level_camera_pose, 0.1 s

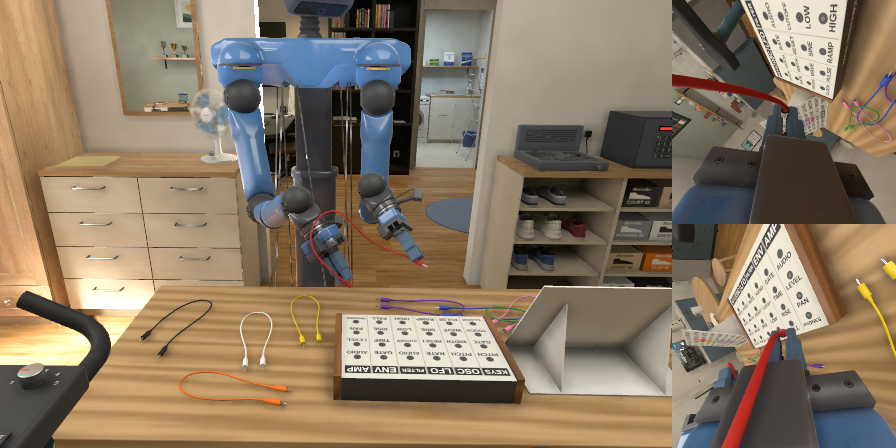R 23 492 950, 53 74 -41, -69 66 30, 10. L 198 444 972, 46 60 -66, 44 49 75, 9. Base. Camera 1469, 0 35 94, 100 -1 0
R506623487553574459431566530010 L550611493546560434544549575009 B500500500

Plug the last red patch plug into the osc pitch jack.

R506623487553574459431566530000 L550611493545560434544549575000 B500520500
